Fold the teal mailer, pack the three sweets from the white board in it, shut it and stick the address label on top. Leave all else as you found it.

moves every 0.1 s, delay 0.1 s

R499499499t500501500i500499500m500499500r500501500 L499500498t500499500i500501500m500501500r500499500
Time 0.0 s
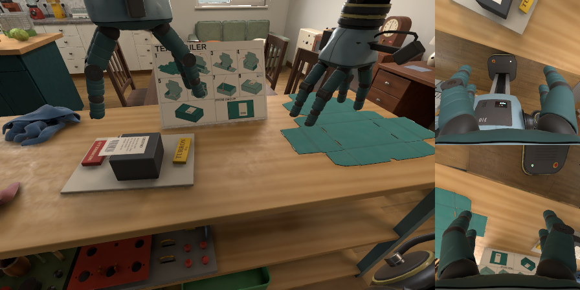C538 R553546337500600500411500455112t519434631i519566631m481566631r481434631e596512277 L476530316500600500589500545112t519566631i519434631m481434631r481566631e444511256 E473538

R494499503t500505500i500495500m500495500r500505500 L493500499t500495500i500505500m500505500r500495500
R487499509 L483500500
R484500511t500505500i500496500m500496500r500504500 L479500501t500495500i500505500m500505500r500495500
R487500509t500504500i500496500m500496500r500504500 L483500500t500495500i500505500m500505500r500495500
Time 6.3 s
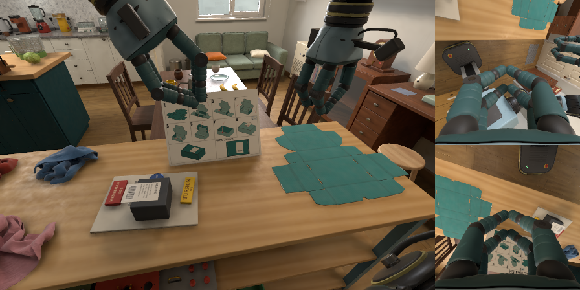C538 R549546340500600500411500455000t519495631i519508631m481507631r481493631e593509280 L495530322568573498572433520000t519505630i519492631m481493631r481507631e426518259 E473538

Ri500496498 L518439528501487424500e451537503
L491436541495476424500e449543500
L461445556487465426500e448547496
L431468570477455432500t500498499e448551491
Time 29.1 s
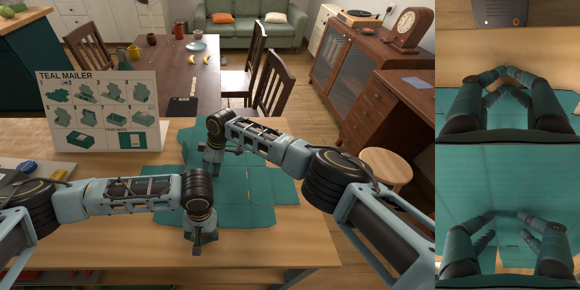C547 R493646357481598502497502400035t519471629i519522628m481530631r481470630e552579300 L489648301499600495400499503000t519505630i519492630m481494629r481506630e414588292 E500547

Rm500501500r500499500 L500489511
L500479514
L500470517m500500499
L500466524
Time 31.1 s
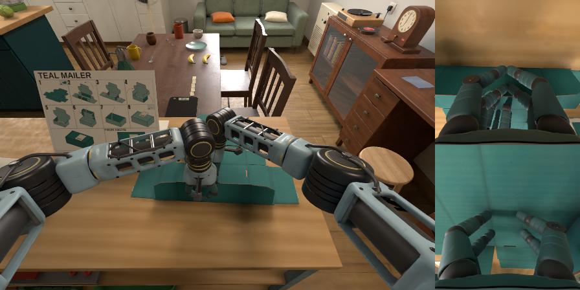C547 R492646357481598503497502400038t519467630i519521628m481531631r481469630e552578299 L488632324500600500400500503000t519506630i519491630m481493630r481507630e418579297 E500547

L442482469511500500500
L432486471512500500500i500498500
L430492471512500500500t500501500r500501500
L440511471509500500500t500499500m500501500
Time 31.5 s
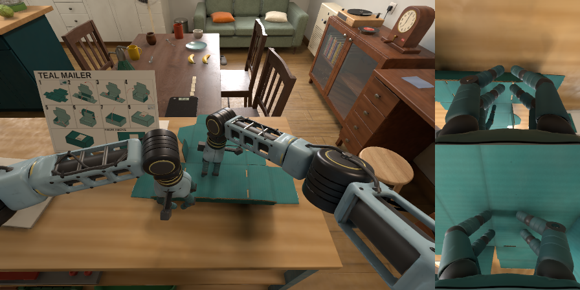C547 R493646357481598503497502400038t519467630i519521628m481531631r481469630e552578299 L471627315501599512400500503009t519513631i519488631m481488631r481512631e401576288 E500547

L453533473m500501500
L470550482
L482555493i500501500
L491542499t500499500r500499500
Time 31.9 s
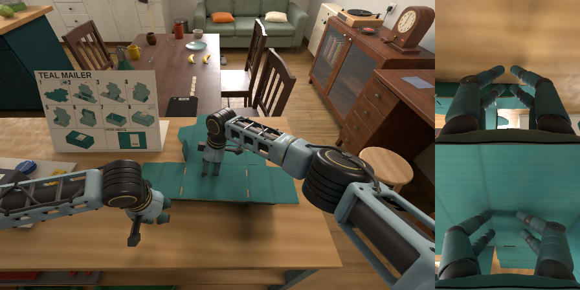C547 R493646357481598503497502400038t519467630i519521628m481531631r481469630e552578299 L456638309501598518400500503008t519512631i519488631m481489631r481512631e385575272 E500547

L497525501
hold
hold
L500501501
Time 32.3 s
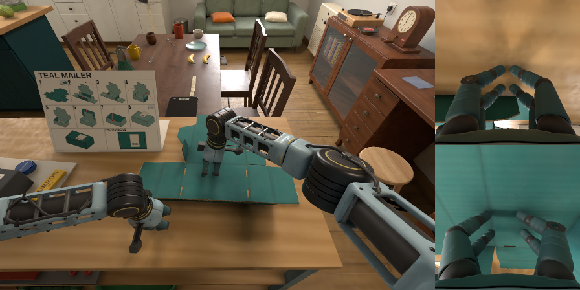C547 R493646357481598503497502400038t519467630i519521628m481531631r481469630e552578299 L455644309501598518400500503006t519511631i519489631m481489631r481511631e385577271 E500547

hold
L500501503
L499502515e504497507
L499503529500502500500
L498504540500506500500
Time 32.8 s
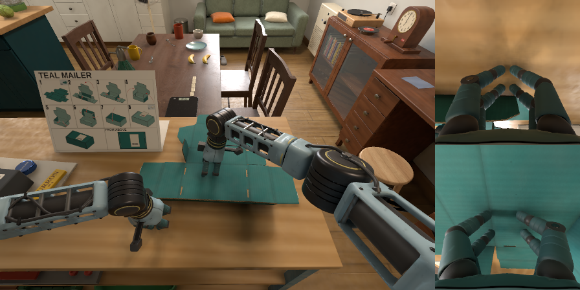C547 R493646357481598503497502400038t519467630i519521628m481531631r481469630e552578299 L455645311500598518400500503006t519511631i519489631m481489631r481511631e386577271 E500547

L497504542499513500500
L496502539499526500500
L495500534499538500500
L497499530500547500500
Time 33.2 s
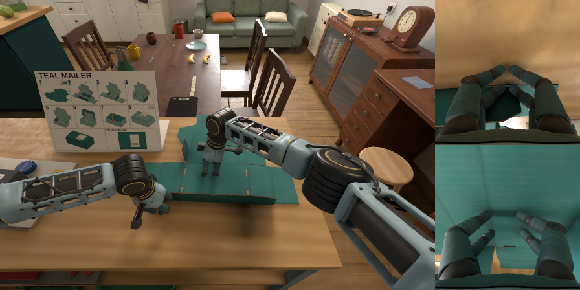C547 R493646357481598503497502400038t519467630i519521628m481531631r481469630e552578299 L454646324504599516403500525006t519511631i519489631m481489631r481511631e388576276 E500547

L499498528500551501500
L503498527500552501500
L506497527500552501500m500501500
L510495524499553501500
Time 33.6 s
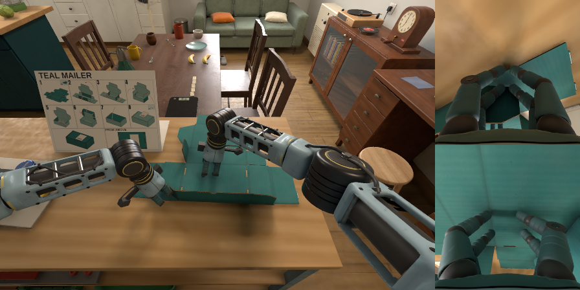C547 R493646357481598503497502400038t519467630i519521628m481531631r481469630e552578299 L454645332511599511430500572006t519511631i519489631m481488631r481511631e391575279 E500547

L513493521499553501500
L517491518500553501500
L520490516500550501500m500502500e522495522
L528490509500539504500e526494524
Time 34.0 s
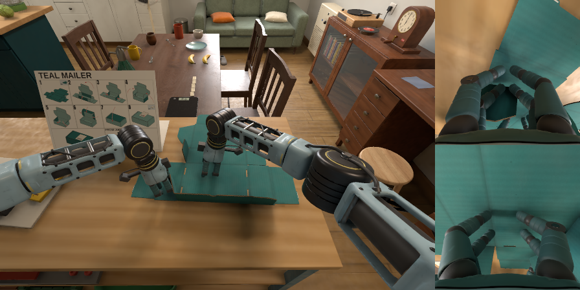C547 R493646357481598503497502400038t519467630i519521628m481531631r481469630e552578299 L458643337514599504473500596006t519511631i519489631m481488631r481511631e395574284 E500547

L537491502500525507500
L542496491500513509500
L544501484500505509500
L543507478500501508500
